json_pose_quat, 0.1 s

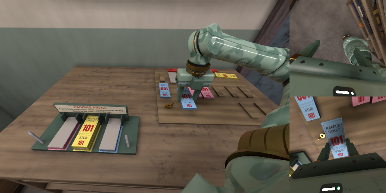R 360 -382 86, 0 -1 -100, -62 -78 0, 49. L 320 403 58, 0 0 -100, 0 -100 0, 110. Base. Head -37 41. Camera 199 -51 385, 60 -45 -66, -60 -80 0
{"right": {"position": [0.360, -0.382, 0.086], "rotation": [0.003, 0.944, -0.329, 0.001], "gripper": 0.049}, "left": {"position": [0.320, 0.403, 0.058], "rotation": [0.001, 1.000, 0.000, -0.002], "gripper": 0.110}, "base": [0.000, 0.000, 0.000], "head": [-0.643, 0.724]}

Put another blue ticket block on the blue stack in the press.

{"right": {"position": [0.372, -0.356, 0.124], "rotation": [0.003, 0.944, -0.331, -0.001], "gripper": 0.043}}
